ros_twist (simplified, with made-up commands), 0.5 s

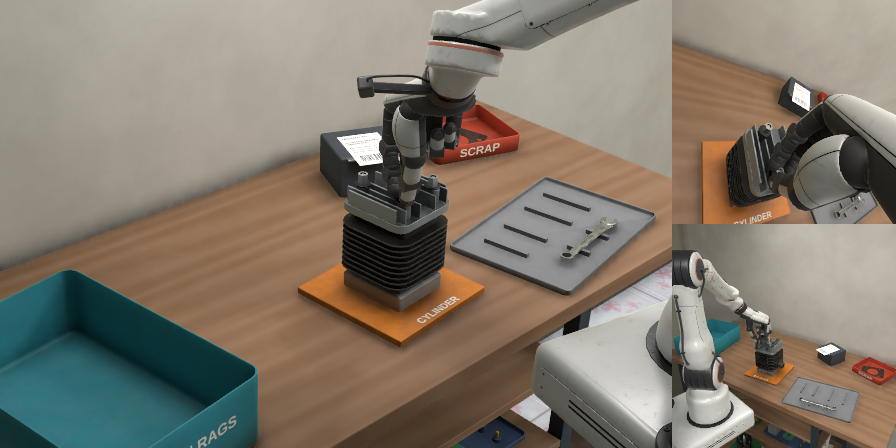R 453 203 206, 2 0 -100, 95 -32 2, 0, tips 21 56 176, 34 77 177, 8 79 178, -14 57 87, -30 57 78. Base. Camera -661 964 904, 75 -44 -49, -49 -87 2

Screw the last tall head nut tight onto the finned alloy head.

twist: {linear: {x: 0.005, y: 0.003, z: -0.002}, angular: {x: 0.01, y: 0.02, z: -1.92}}
gripper: {position: 0.000}
thumb: {thumb_x: 0.000, thumb_y: 0.000, thumb_z: 0.000}
index: {index_x: 0.000, index_y: 0.000, index_z: 0.000}
middle: {middle_x: 0.000, middle_y: 0.000, middle_z: 0.000}
ring: {ring_x: 0.001, ring_y: 0.002, ring_z: -0.011}
little: {little_x: -0.002, little_y: 0.002, little_z: -0.009}
cmd_vel: {linear: {x: 0.000, y: 0.000}, angular: {z: 0.000}}
